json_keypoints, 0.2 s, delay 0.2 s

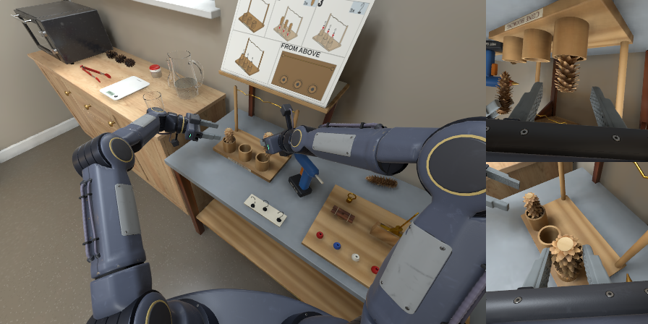R 599 -35 167, 68 37 -63, 50 -86 3, 40. L 698 170 111, 27 -88 -39, 96 30 0, 62. Base. Camera 53 8 650, 67 6 -74, 9 -100 0
{"right": {"points": [517.1, -80.2, 242.0, 584.2, -9.6, 165.9, 614.3, -61.2, 168.0]}, "left": {"points": [665.6, 275.3, 158.3, 737.6, 182.0, 111.5, 659.0, 157.6, 111.5]}, "base": [0.0, 0.0, 0.000]}

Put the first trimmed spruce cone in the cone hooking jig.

{"right": {"points": [529.5, -67.9, 224.0, 605.2, -0.7, 154.8, 628.2, -45.0, 154.9]}, "left": {"points": [665.6, 275.4, 158.6, 737.5, 182.0, 111.8, 658.9, 157.8, 111.7]}}
